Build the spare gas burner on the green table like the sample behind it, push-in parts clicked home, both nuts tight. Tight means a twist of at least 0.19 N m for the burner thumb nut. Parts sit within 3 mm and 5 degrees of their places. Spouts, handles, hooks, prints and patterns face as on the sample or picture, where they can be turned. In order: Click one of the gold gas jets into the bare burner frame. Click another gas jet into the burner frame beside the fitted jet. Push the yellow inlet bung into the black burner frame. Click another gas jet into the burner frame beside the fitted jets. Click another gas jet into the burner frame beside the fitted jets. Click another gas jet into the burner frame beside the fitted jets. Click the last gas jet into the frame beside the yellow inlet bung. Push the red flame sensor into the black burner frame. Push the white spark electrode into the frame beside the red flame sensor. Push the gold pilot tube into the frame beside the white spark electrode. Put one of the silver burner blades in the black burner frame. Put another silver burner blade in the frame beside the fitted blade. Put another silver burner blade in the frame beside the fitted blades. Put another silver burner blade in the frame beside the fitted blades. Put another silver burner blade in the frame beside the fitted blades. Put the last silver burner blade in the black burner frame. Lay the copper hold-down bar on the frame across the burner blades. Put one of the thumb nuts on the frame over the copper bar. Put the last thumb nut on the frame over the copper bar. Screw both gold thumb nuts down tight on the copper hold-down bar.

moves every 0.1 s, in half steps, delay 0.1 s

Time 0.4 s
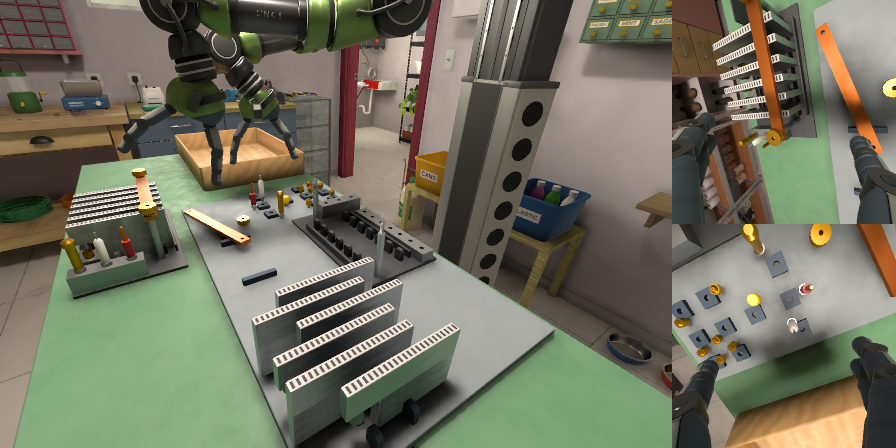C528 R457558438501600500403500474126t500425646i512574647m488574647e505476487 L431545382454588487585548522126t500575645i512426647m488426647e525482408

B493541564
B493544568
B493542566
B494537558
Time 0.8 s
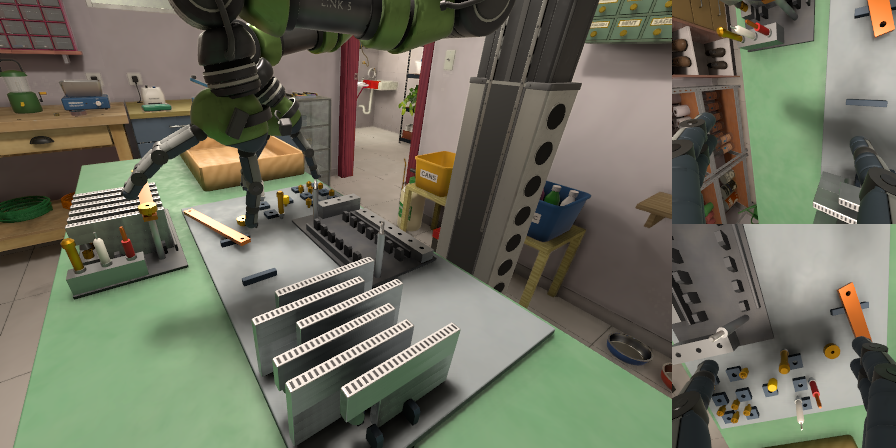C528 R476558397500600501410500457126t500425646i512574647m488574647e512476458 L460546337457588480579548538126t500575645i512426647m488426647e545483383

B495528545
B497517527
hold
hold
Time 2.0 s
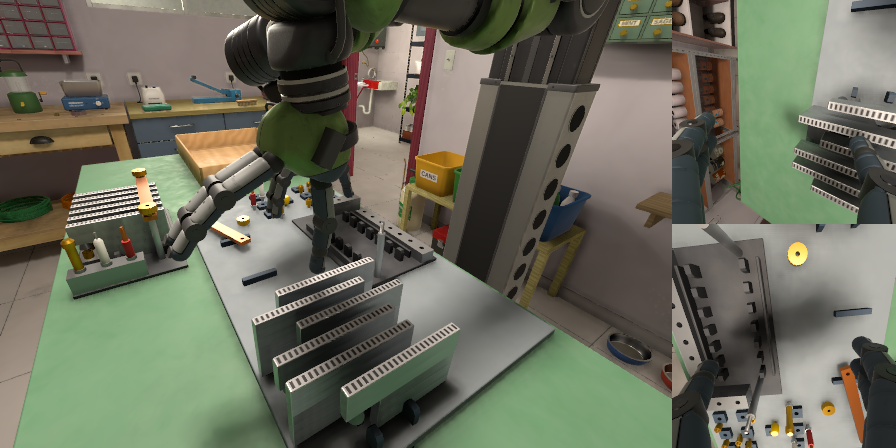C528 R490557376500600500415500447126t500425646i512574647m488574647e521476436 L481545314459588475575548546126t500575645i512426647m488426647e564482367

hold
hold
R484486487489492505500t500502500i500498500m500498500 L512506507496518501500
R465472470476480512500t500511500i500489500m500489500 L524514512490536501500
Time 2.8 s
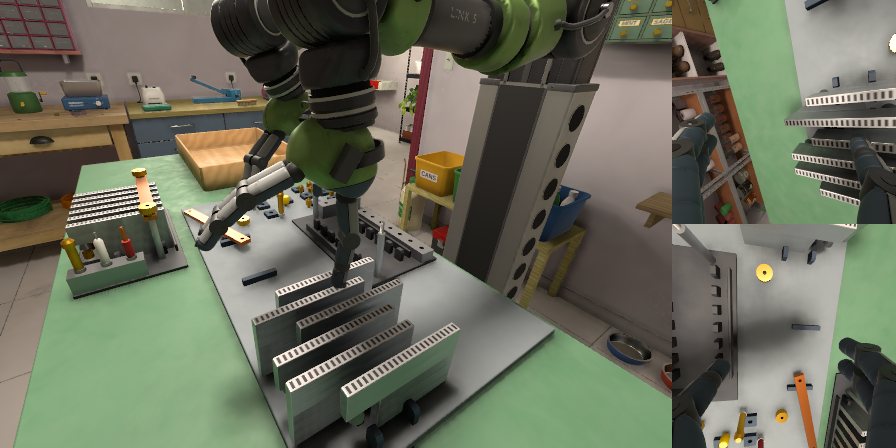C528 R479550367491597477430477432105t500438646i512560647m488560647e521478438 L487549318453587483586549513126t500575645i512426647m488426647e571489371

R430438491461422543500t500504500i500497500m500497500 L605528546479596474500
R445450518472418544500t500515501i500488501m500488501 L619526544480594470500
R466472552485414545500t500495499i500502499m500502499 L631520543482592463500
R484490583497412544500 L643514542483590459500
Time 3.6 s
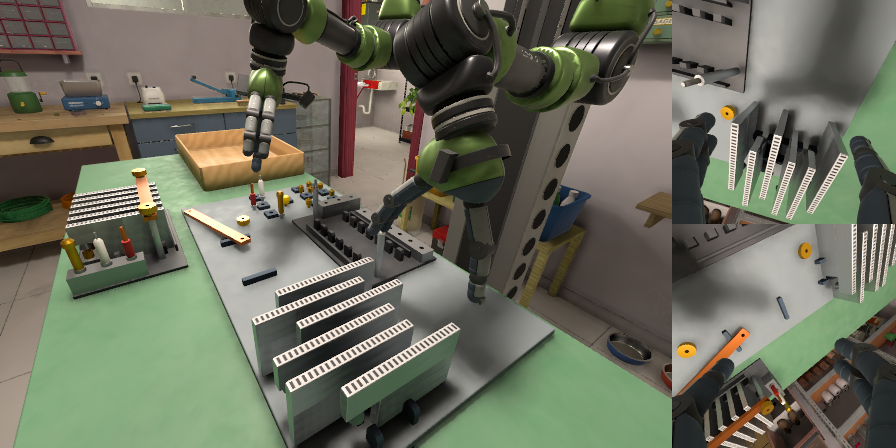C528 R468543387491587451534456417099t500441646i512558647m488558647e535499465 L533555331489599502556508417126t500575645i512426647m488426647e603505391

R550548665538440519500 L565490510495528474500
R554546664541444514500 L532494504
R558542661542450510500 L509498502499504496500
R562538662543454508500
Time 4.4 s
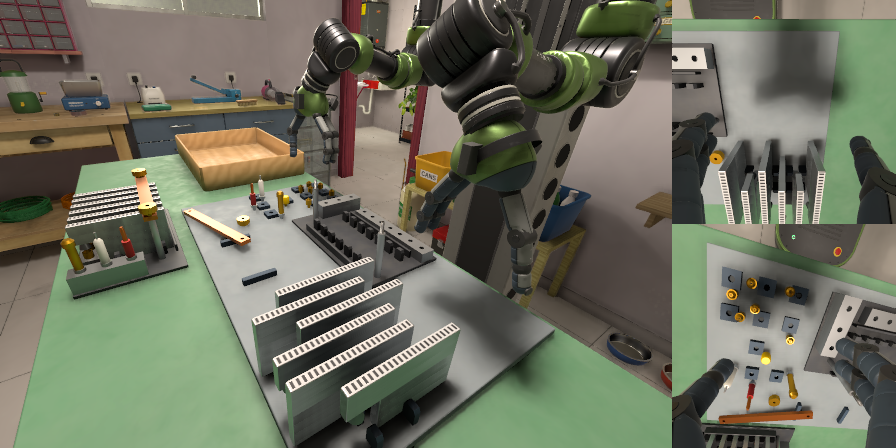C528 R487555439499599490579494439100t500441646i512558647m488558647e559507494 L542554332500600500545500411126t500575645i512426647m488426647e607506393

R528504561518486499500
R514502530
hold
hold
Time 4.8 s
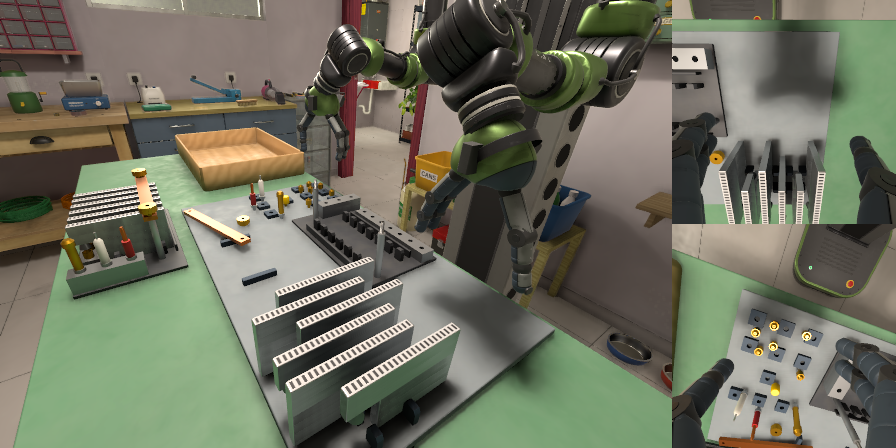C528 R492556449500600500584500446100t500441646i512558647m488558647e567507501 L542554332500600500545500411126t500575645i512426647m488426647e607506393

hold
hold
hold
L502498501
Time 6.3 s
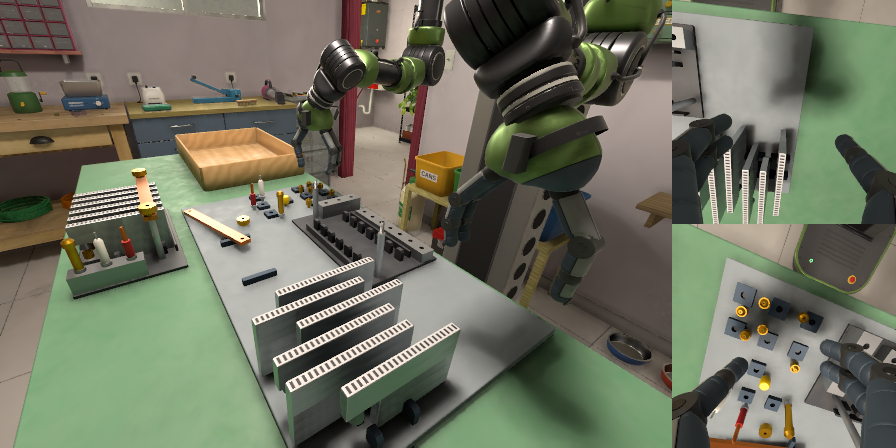C528 R488564438500600500586500449066t500457646i512541647m488541647e560507494 L546548317500600501556501417098t500558646i512443647m488443647e602505386

R485550448498494500500t500512500i500488500m500488500 L528480414498482500500t500489500i500511500m500511500
R490530469498496500500t500512500i500488500m500488500 L518488448498488499500t500489500i500511500m500511500
Rt500502500i500499500m500499500 Lt500489500i500511500m500511500
R500504498t500509497i500493498m500493498 Lt500489500i500512500m500512500
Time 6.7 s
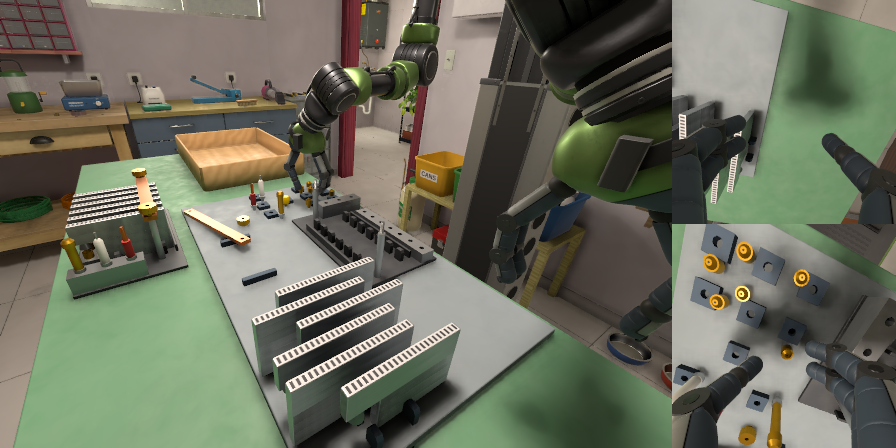C528 R484574428500600500588500453038t500472646i512527647m488527647e554507486 L550545301500600501565501424071t500545646i512457647m488457647e597502377

Rt500504500i500497500m500497500 Lt500488500i500512500m500512500
Ri500496500m500496500 Lt500488500i500512500m500512500
Rt500501501i500497501m500497501 Lt500487500i500513500m500513500
Rt500511496i500492498m500492498 Lt500487500i500513500m500513500
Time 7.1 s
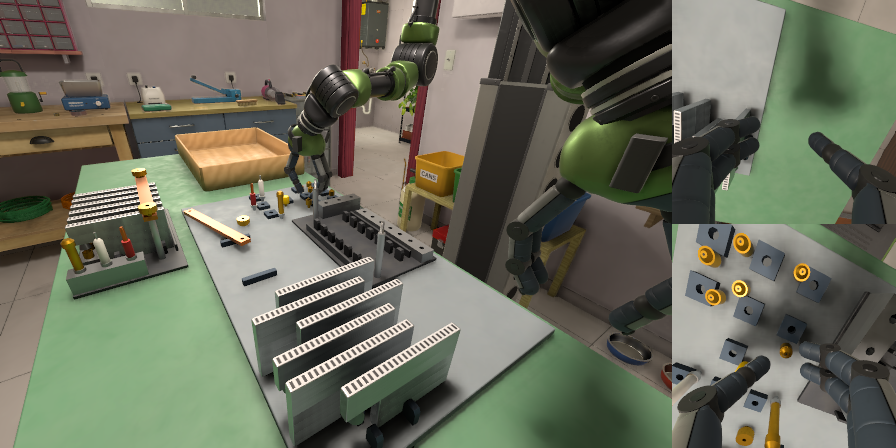C528 R484574427500600500588500453028t500478645i512523646m488523646e553507486 L550545300500600500566500425044t500531646i512470647m488470647e596501377

Rt500501500i500498500m500498500 Lt500495499i500504499m500504499
R500498502 L500498502t500485494i500512496m500512496
Rt500495502 L500498502t500495499i500504499m500504499
Lt500487495i500511497m500511497
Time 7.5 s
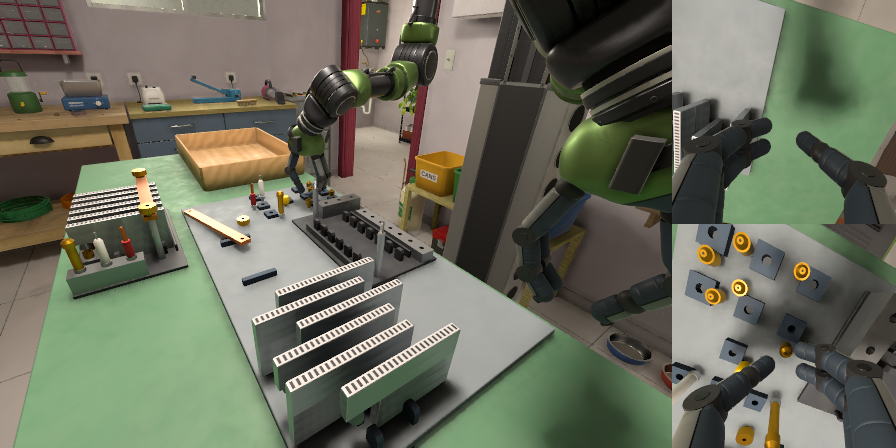C528 R484574427500600500588500453021t500481645i512519646m488519646e553507486 L550545300500600500566500425021t500519645i512481646m488481646e596501377

Lt500504503i500499502m500499502
Lt500497499i500503499m500503499
Lt500506503i500496502m500496502
Lt500504502
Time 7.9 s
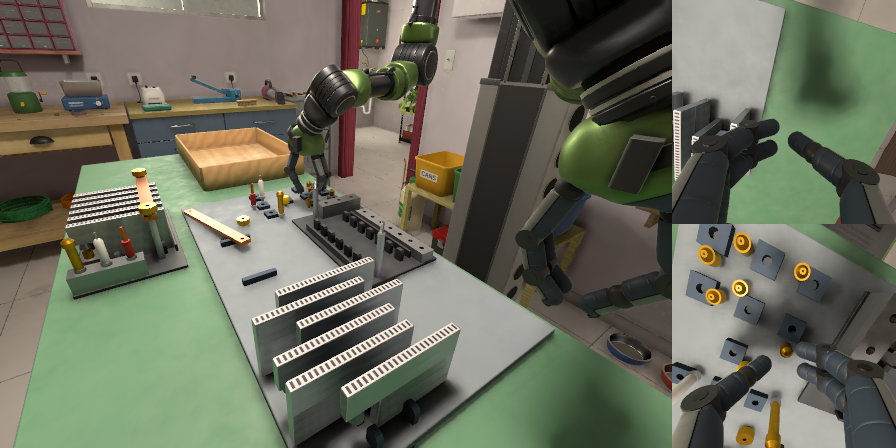C528 R484574427500600500588500453024t500479645i512520646m488520646e553507486 L550545300500600500566500425010t500513644i512487645m488487645e596501377

R500504502
R499514504
R499522504 Lt500501500
R500524502
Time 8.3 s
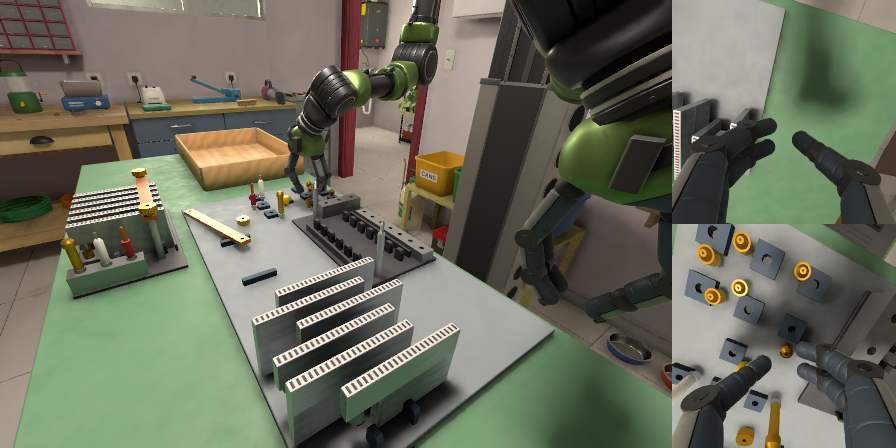C528 R484575427500600500588500453024t500479645i512520646m488520646e553507486 L550545300500600500566500425015t500517646i512484646m488484646e596501377

R500522502
R502516501
R500510502
hold
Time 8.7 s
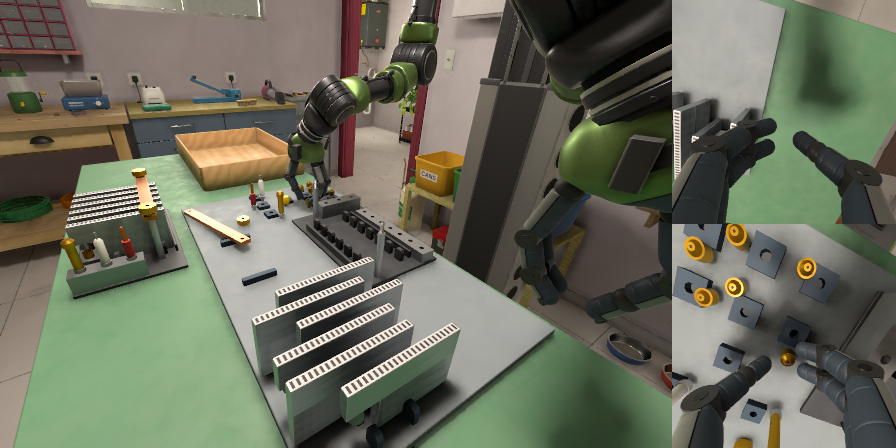C528 R484579427500600500588500453024t500479645i512520646m488520646e553506485 L550545300500600500566500425016t500517645i512484646m488484646e596501377

hold
hold
Rt500504500i500497500m500497500
Rt500505500i500496500m500496500
Rt500505500i500496500m500496500
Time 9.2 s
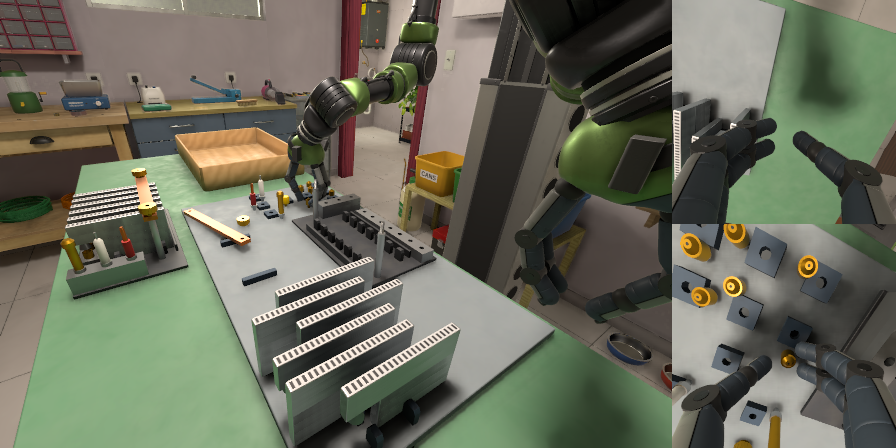C528 R483579427500600500588500453021t500481645i512519646m488519646e553506485 L550545300500600500566500425016t500517645i512484646m488484646e596501377

Rt500505500i500496500m500496500
Rt500505500i500496500m500496500
Rt500505500i500496500m500496500
Rt500505500i500496500m500496500
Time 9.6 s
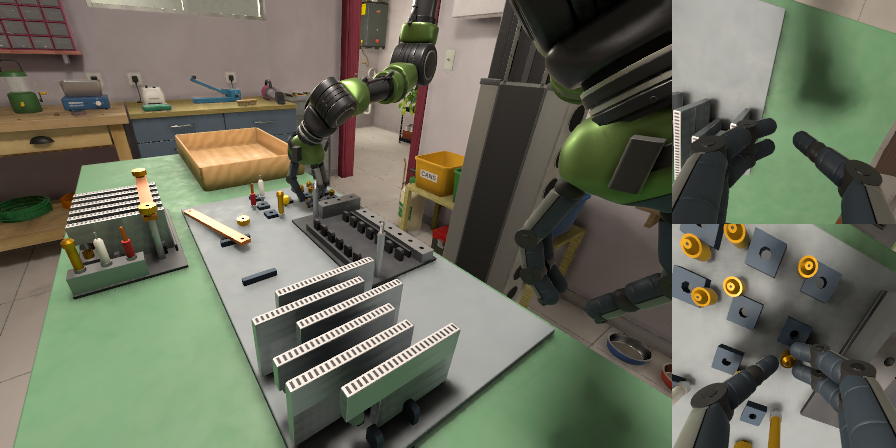C528 R483579427500600500588500453010t500487645i512514646m488514646e553506485 L550545300500600500566500425016t500517645i512484646m488484646e596501377

Rt500505500i500495500m500496500
Rt500501500i500499500m500500501
Rt500504498i500498499m500498499
Rt500507496i500495497m500495497
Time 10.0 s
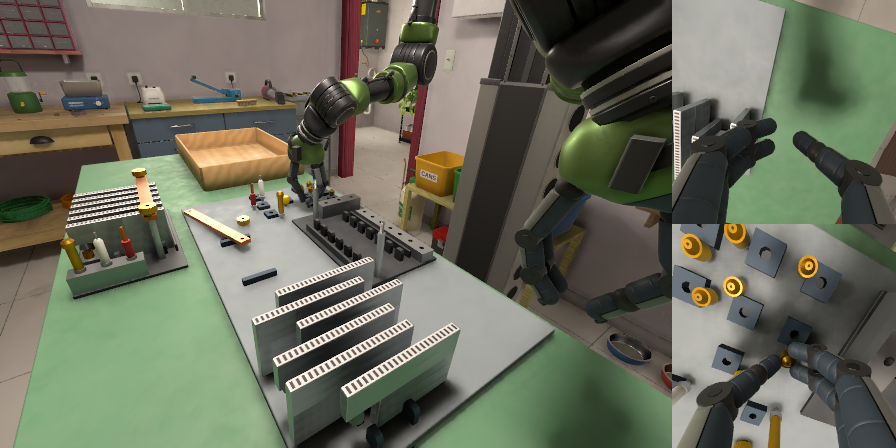C528 R483579427500600500588500453007t500489646i512513647m488513647e553506485 L550545300500600500566500425016t500517645i512484646m488484646e596501377

Rt500509496i500493497m500493497
R502496501
R506474499
R517448494i500493497
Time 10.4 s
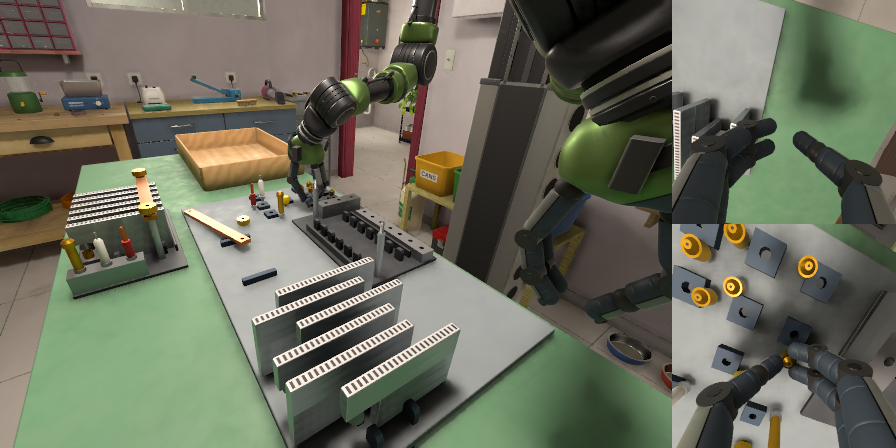C528 R484579427500600500588500453004t500491645i512512646m488511646e553506485 L550545300500600500566500425016t500517645i512484646m488484646e596501377

R544434478
R573434463
R599450450500500498500
R609464443
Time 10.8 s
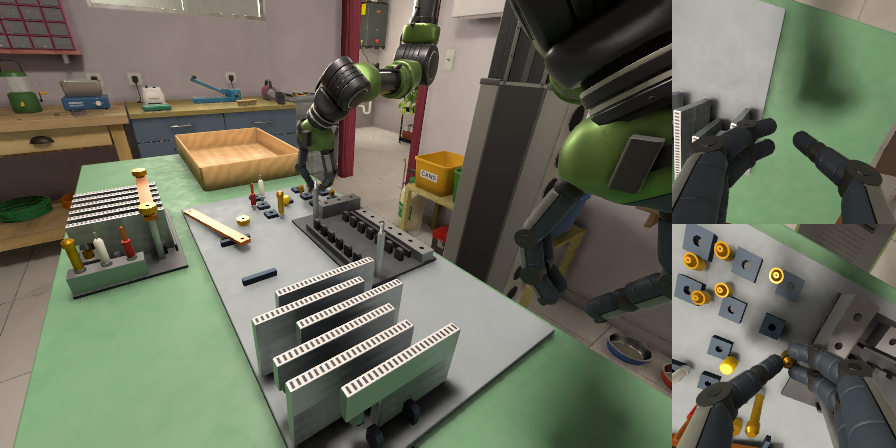C528 R491569423500600500588500453004t500491645i512512646m488511646e555507487 L550545300500600500566500425016t500517645i512484646m488484646e596501377

R615482440499500496500
R613494440
R595516451497500497500
R572532465
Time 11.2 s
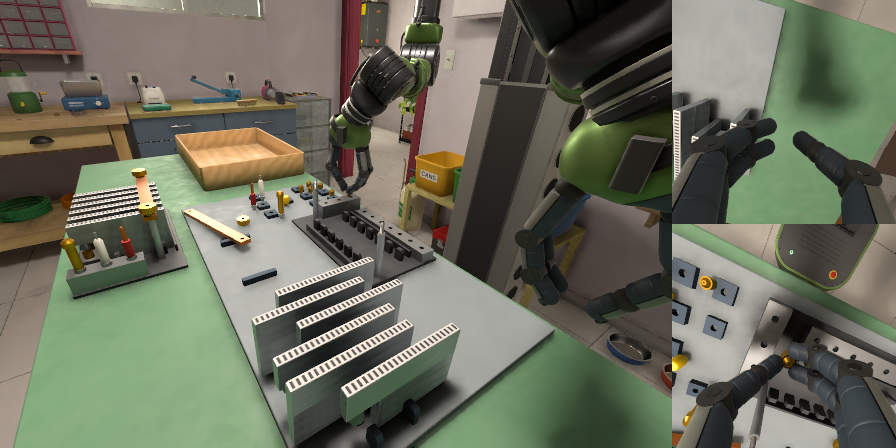C528 R510566412501600499588499453004t500491645i512512646m488511646e556507486 L550545300500600500566500425016t500517645i512484646m488484646e596501377

R541530481
R519518493500500498500
hold
hold
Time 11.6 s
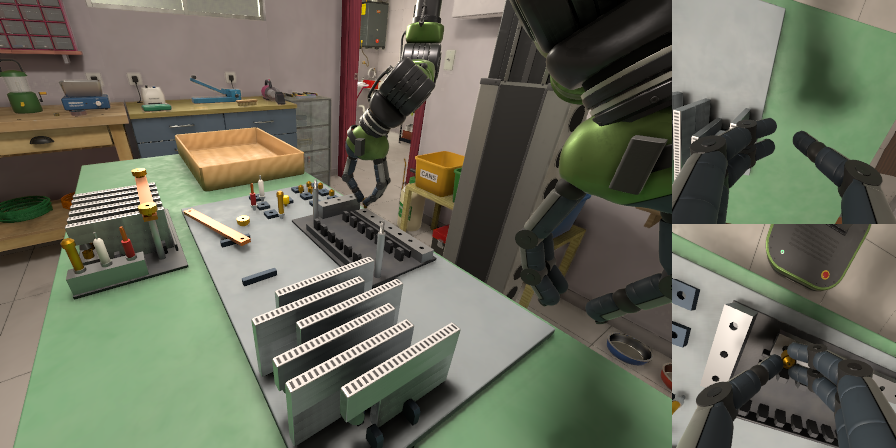C528 R517571409502600499588498453004t500491645i512512646m488511646e557507484 L550545300500600500566500425016t500517645i512484646m488484646e596501376

hold
R497500503497500495500
R495502503496500493500
R495506505496500493500
R499508504
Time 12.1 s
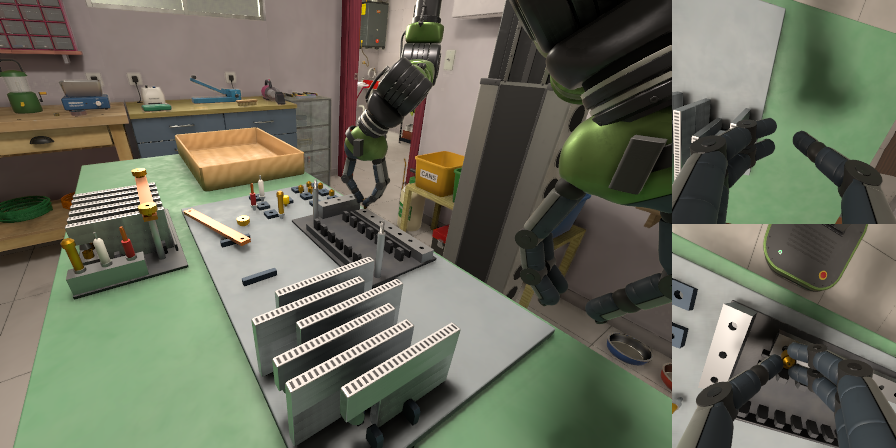C528 R516571409504600498588495453004t500491645i512512646m488511646e557507484 L550545300500600500566500425016t500517645i512484646m488484646e596501377

R501510504
R500510502
R500510502
R500510502
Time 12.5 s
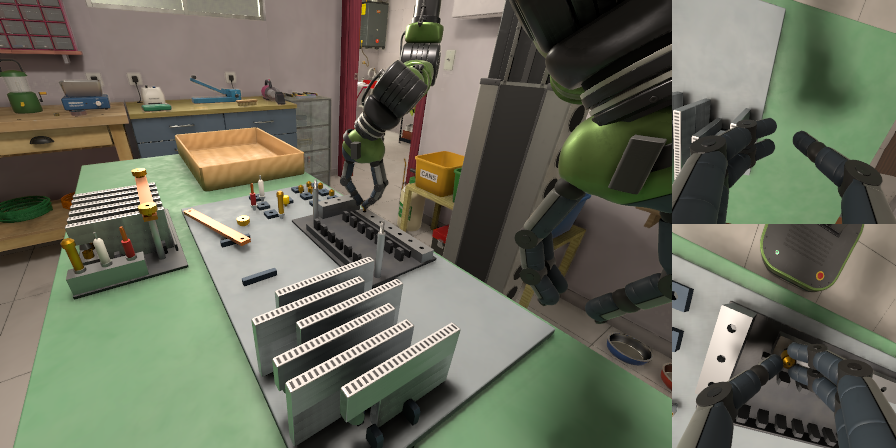C528 R516573409506600497588494453004t500491645i512512646m488511646e556507484 L550545300500600500566500425016t500517645i512484646m488484646e596501377

hold
hold
hold
hold
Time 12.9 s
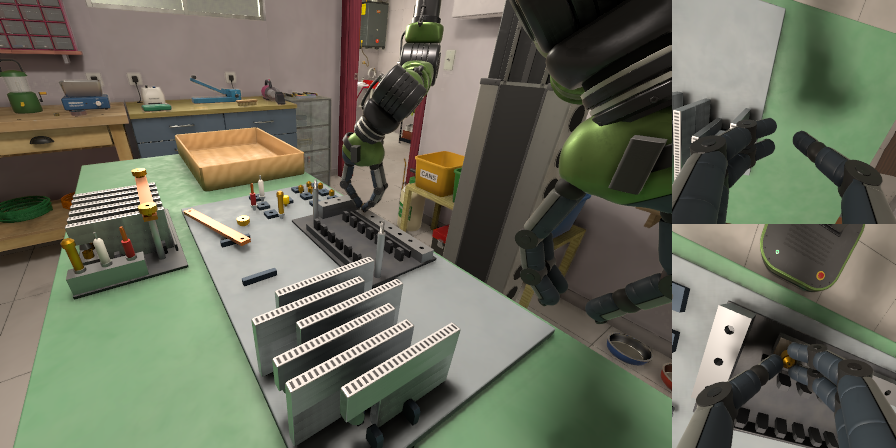C528 R516574409506600497588494453004t500491645i512512646m488511646e556507484 L550545300500600500566500425016t500517645i512484646m488484646e596501377

R500502502t500503499i500496499m500497499
R500504502t500501500i500499500m500499500
Rt500499500i500502500m500502500
R502500501t500497500i500503500m500503500
R504492501500500502500t500496500i500504500m500504500
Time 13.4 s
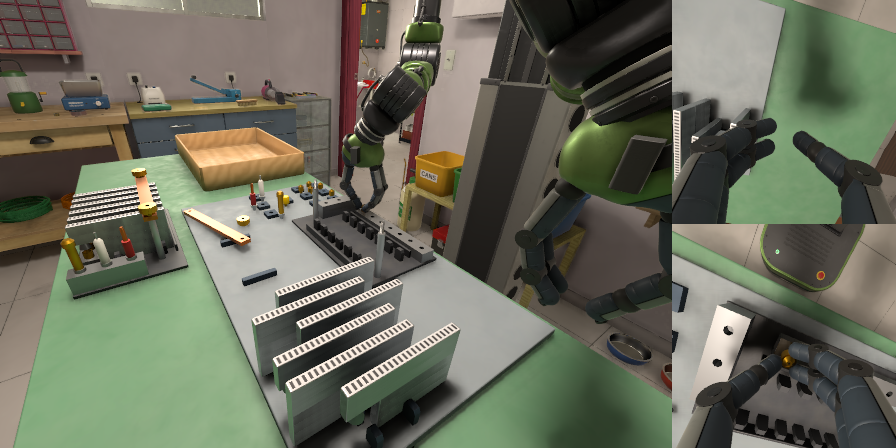C528 R516575409506600497588494453007t500489645i512514647m488512646e556507484 L550545300500600500566500425016t500517645i512484646m488484646e596501377

R510486499501500504500t500491500i500508500m500508500
R517480496503500505500t500492500
R525478492503500505500t500494500i500503500
R528482487504500507500t500497500m500502500
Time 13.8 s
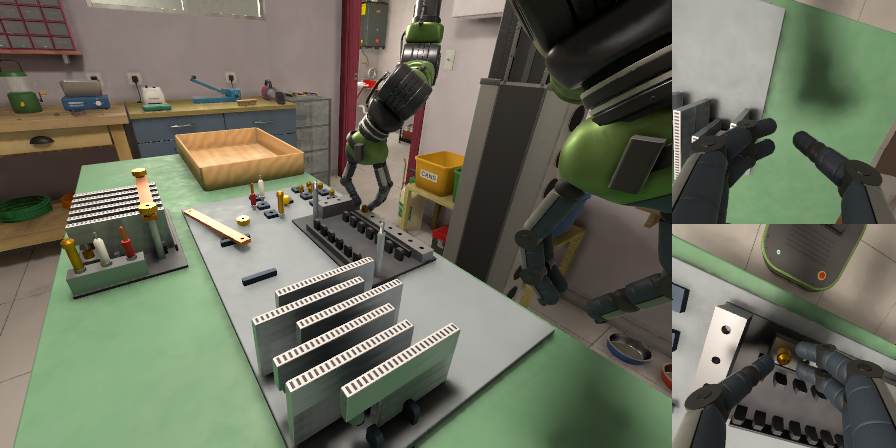C528 R518573408504600498588496453022t500481645i512521646m488519646e557507484 L550545300500600500566500425016t500517645i512484646m488484646e596501377

R528488489504500507500
R521496493t500499500
R514504497
R507512502
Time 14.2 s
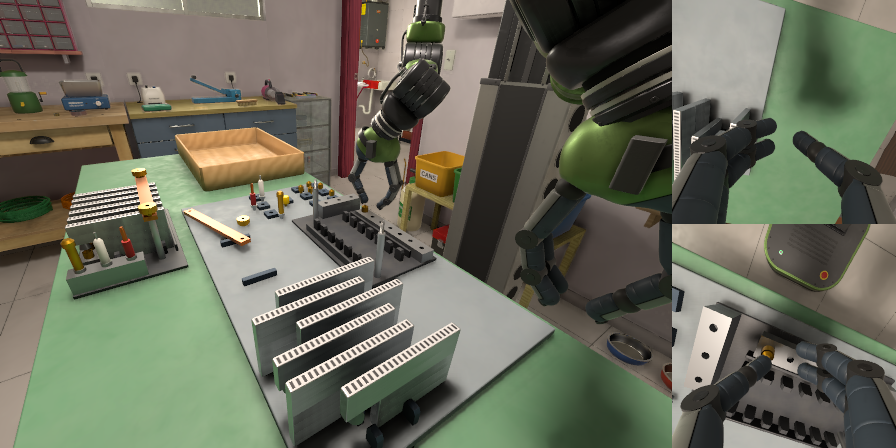C528 R522571406500600500588500453024t500479645i512520646m488520646e557506482 L550545300500600500566500425016t500517645i512484646m488484646e596501377

R504520507
R503524512
R503530514
hold
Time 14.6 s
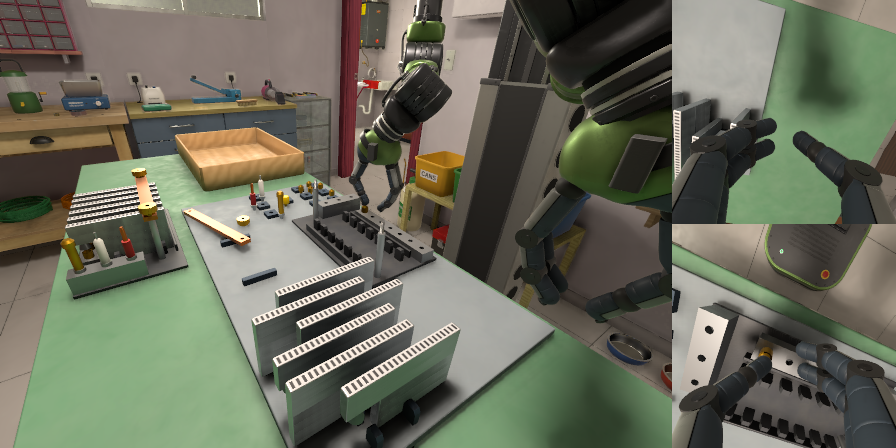C528 R522572406499600500588501453023t500480644i512520646m488520646e557506482 L550545300500600500566500425016t500517645i512484646m488484646e596501376

Rt500498502
R504514507
R505504503t500497503
R504502501
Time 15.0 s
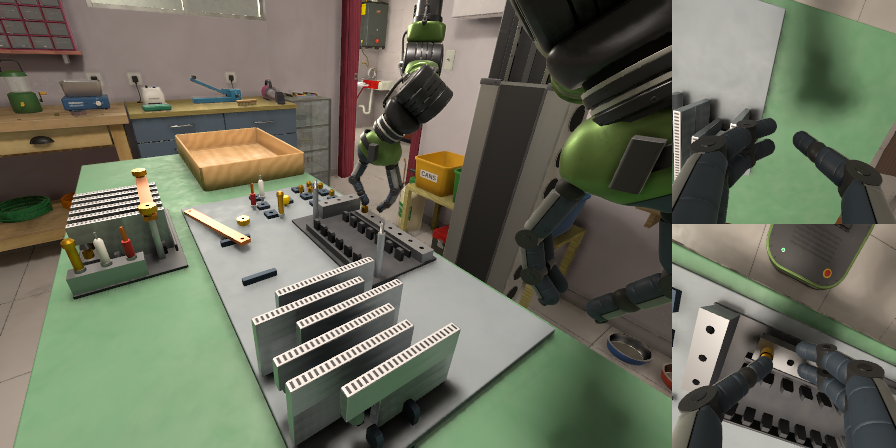C528 R522572406498600500588502453023t500480644i512520646m488520646e557506482 L550545300500600500566500425016t500517645i512484646m488484646e596501376

R502502501t500497503
hold
hold
R501506504t500497502
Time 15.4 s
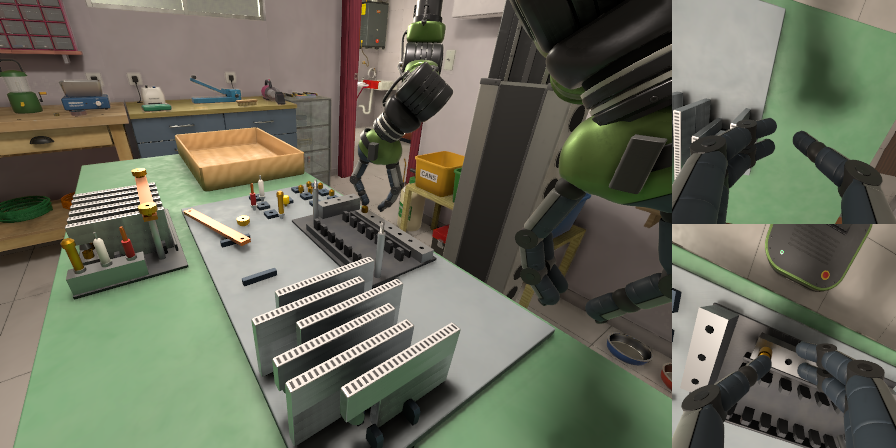C528 R522572406499600500588501453024t500479646i512520646m488520646e557506481 L550545300500600500566500425016t500517645i512484646m488484646e596501376

hold
R501504504
R500498502
R493494512500498498500t500498500
R479488530500494498500
R461488557498486499500t500500499
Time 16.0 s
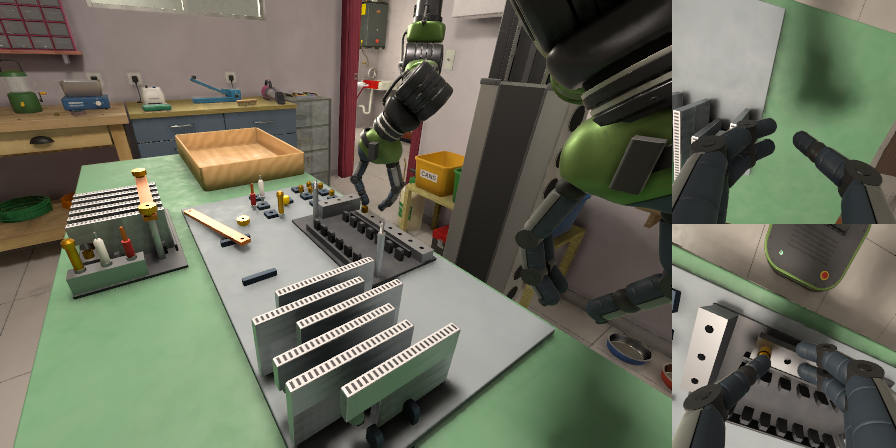C528 R522571407500600500589500454026t500477647i512520646m488520646e557506483 L550545300500600500566500425016t500517645i512484646m488484646e596501376

R447492582498480500500t500501499
R437500599498474500500
R432504606500470502500t500501499
R430508607500466502500
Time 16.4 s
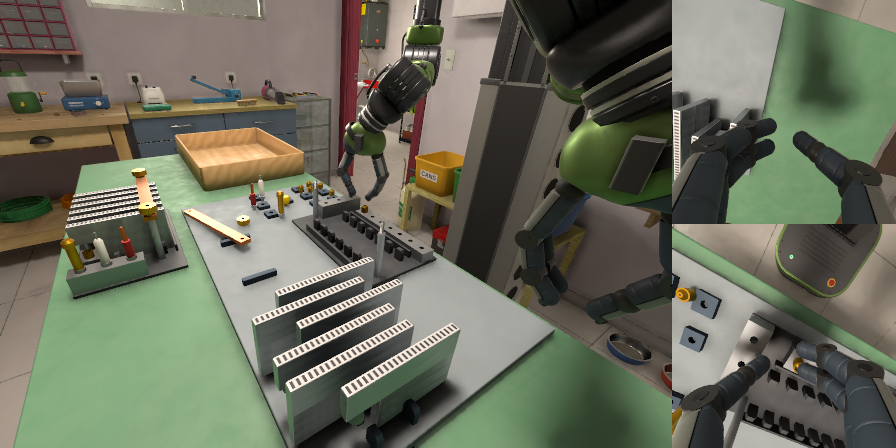C528 R514570417500600500593499462025t500478646i512520646m488520646e559507492 L550545300500600500566500425016t500517645i512484646m488484646e596501377

R430510605500468502500
R434514595500472502500
R445518582500478502500
R462518559
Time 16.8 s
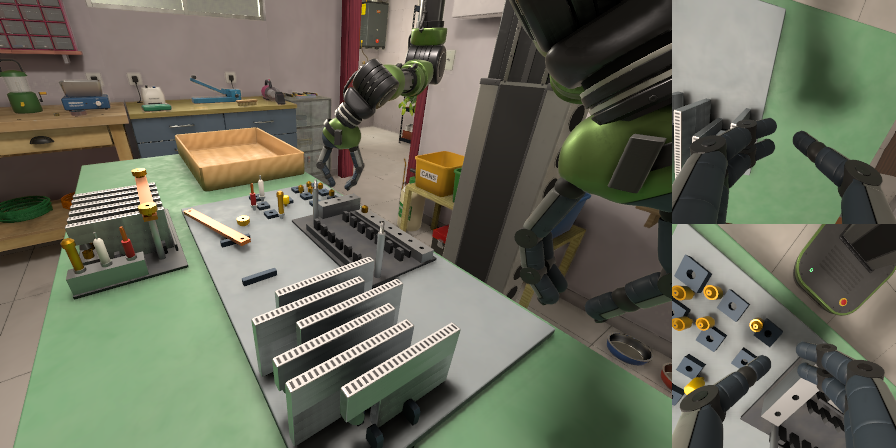C528 R503572435501600500598499480024t500479645i512520646m488520646e566506504 L550545300500600500566500425016t500517645i512484646m488484646e596501376

hold
hold
hold
hold
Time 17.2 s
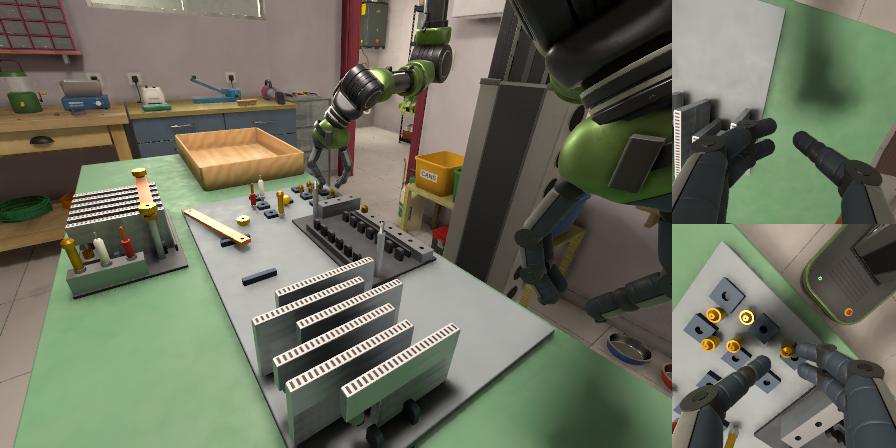C528 R498574442500600500599500486024t500479645i512520646m488520646e570506506 L550545300500600500566500425016t500517645i512484646m488484646e596501376

R500508502500498500500
R500518502
R500526502
R500524502
